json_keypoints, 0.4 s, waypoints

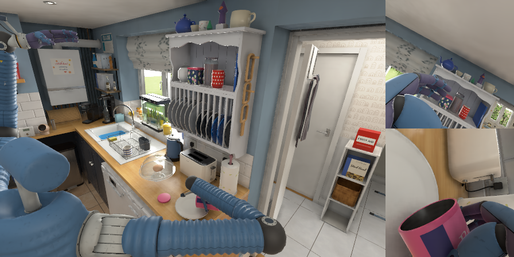R 503 -611 72, -13 -46 -88, 98 -19 -4, 102, tips 16 -35 132, 26 83 145, 7 82 144, -11 82 140. L 457 79 993, -14 -98 -11, -94 17 -31, 116, tips 15 27 139, 23 -111 142, 6 -111 142, -11 -111 137. Camera -446 -518 935, 93 2 -36, 3 -100 2
{"right": {"points": [518.5, -555.3, 177.1, 443.2, -599.2, 74.5, 563.2, -622.0, 69.0], "thumb": [16.4, -34.8, 132.4], "index": [25.5, 82.5, 145.2], "middle": [6.8, 82.3, 144.5], "ring": [-11.4, 81.7, 139.9]}, "left": {"points": [473.9, 196.6, 1006.9, 393.4, 90.0, 972.2, 520.9, 67.1, 1014.2], "thumb": [15.1, 26.8, 138.8], "index": [23.1, -110.9, 142.2], "middle": [6.0, -110.8, 142.1], "ring": [-10.5, -111.5, 137.5]}}

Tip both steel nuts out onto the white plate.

{"right": {"points": [519.9, -540.6, 167.4, 449.2, -597.9, 72.5, 554.4, -618.6, 67.3], "thumb": [15.6, -24.9, 137.1], "index": [24.3, 74.1, 144.3], "middle": [6.8, 77.6, 143.6], "ring": [-10.8, 73.8, 138.6]}, "left": {"points": [473.8, 196.5, 1006.8, 393.3, 89.9, 972.2, 520.7, 67.0, 1014.3]}}
